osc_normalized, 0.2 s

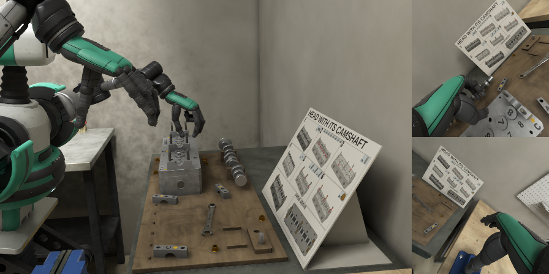R 351 -317 1214, 1 0 -100, 100 1 1, 96, tips 15 -12 123, 21 106 124, 4 106 125, -13 107 122, -28 104 102. L 468 238 1044, 5 -1 -100, -97 23 -5, 25, tips 15 -27 124, 24 -67 126, 6 -67 125, -10 -40 66, -21 -40 59. Base. Camera 465 -941 1341, 5 97 -26, 100 -6 -5

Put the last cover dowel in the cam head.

[0.000, 0.000, 0.000, 0.000, 0.000, 0.000, -1.00, 0.000, 0.000, 0.000, 0.000, 0.000, 0.000, 0.000, 0.000, 0.000, 0.000, 0.000, 0.000, 0.000, 0.000, 0.000, 0.114, -0.297, -0.027, 0.001, -0.004, -0.017, 0.47, 0.000, 0.000, 0.000, 0.000, 0.000, 0.000, 0.000, 0.000, 0.000, 0.000, 0.000, 0.000, -0.002, 0.007, 0.005, 0.000, 0.000, 0.000]
